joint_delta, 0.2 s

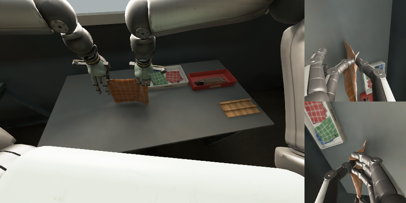R joints 121 2 -104 100 -70 12 9, 504 80 1062, 27 7 -96, -96 1 -27, 0, tips 0 -8 145, 23 0 145, 0 9 148, -23 -4 145. L joints 134 51 -123 124 -75 8 -21, 504 281 1061, 27 6 -96, 96 -1 27, 0, tips 0 8 145, 23 -77 145, 0 -8 147, -23 -78 145. Torso joints 729. Base. Head 5 56. Camera 126 8 1443, 55 5 -83, 9 -100 0

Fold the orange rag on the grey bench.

R500500500500500500500501t500509496i500500500m500491497r500500500 L500500500500500500500501t500489495i500500500m500516493r500500500 B500500500
